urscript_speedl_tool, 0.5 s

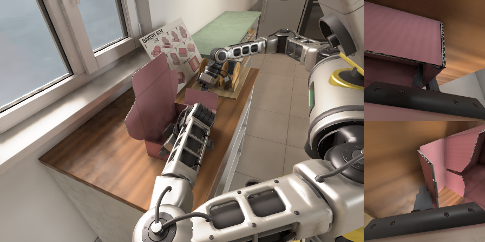R 49 492 748, -42 84 -34, -34 -49 -80, 0. L -84 482 446, -54 81 22, -40 -1 -92, 9. Base. Camera 525, -3 63 78, 100 5 0

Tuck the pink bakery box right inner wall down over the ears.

speedl(in_tool([-0.005, 0.118, -0.036, 0.62, -0.27, -0.22]), a=5) # right
rq_move(255) # right
speedl(in_tool([0.000, 0.000, 0.000, 0.00, 0.00, 0.00]), a=5) # left
rq_move(255) # left
set_base([0.000, 0.000, 0.000])
